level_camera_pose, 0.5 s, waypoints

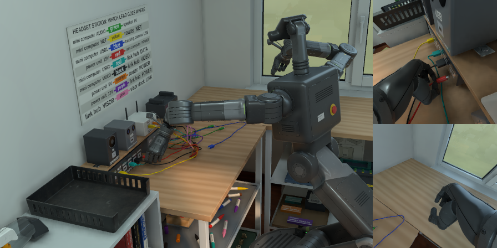R 404 640 2173, -40 91 8, 20 0 98, 6, tips 18 32 107, 18 63 107, 7 44 74, -10 40 66, -21 39 59. L -216 895 1756, -32 93 19, 36 -6 93, 0, tips 17 -37 107, 20 -52 108, 6 -44 69, -10 -41 62, -22 -40 56. Base. Camera 907, -2 38 92, 100 6 0
R601660793460591508520500598006t500500500i500500500m500500500r500500500l500500500 L446724689468593519536494593000t500500500i500500500m500500500r500500500l500500500 B500500500

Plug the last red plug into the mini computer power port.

Rl501500500 L446724689468593519536493593000t503484490i502514490m500500499
